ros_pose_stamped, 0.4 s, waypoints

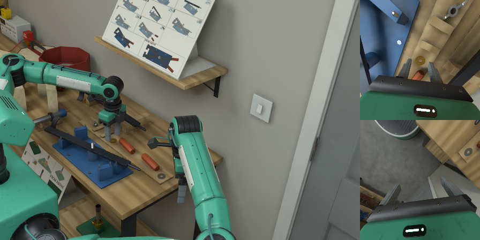R 501 -250 958, -1 1 -100, 64 77 0, 110. L 594 212 856, 0 0 -100, 97 26 0, 46. Base. Camera -256 -941 1830, 62 58 -53, 72 -69 8
right_pose: {position: {x: 0.5007, y: -0.2504, z: 0.9581}, orientation: {x: -0.342, y: -0.940, z: -0.001, w: 0.005}}
right_gripper: {position: 0.1100}
left_pose: {position: {x: 0.5936, y: 0.2117, z: 0.8564}, orientation: {x: 0.608, y: 0.794, z: -0.001, w: 0.001}}
left_gripper: {position: 0.0457}
base: {forward: 0.0000, left: 0.0000, turn_left: 0.000}

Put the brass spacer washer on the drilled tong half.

right_pose: {position: {x: 0.5007, y: -0.2504, z: 0.9580}, orientation: {x: -0.342, y: -0.940, z: -0.001, w: 0.005}}
left_pose: {position: {x: 0.5952, y: 0.2123, z: 0.8405}, orientation: {x: 0.609, y: 0.794, z: 0.000, w: 0.001}}
